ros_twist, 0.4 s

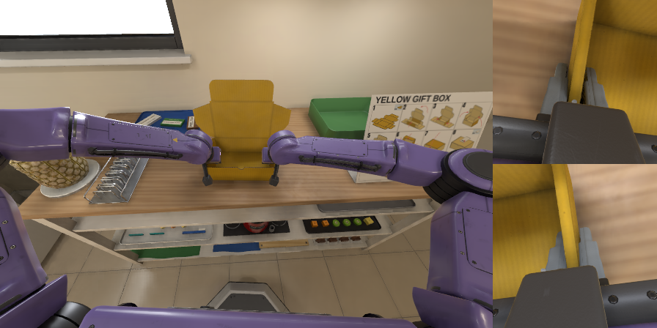R 574 -83 31, 56 2 -83, 4 -100 0, 14. L 566 150 33, 56 1 -83, 3 -100 1, 19. Base. Head 2 48. Camera 127 2 500, 67 2 -74, 3 -100 0

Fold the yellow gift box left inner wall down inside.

right_twist: {linear: {x: 0.000, y: 0.000, z: 0.000}, angular: {x: 0.00, y: 0.00, z: 0.00}}
right_gripper: {position: 0.010}
left_twist: {linear: {x: 0.001, y: -0.001, z: 0.005}, angular: {x: 0.00, y: 0.00, z: 0.00}}
left_gripper: {position: 0.018}
cmd_vel: {linear: {x: 0.000, y: 0.000}, angular: {z: 0.000}}
head: {pan: 0.00, tilt: 0.00}
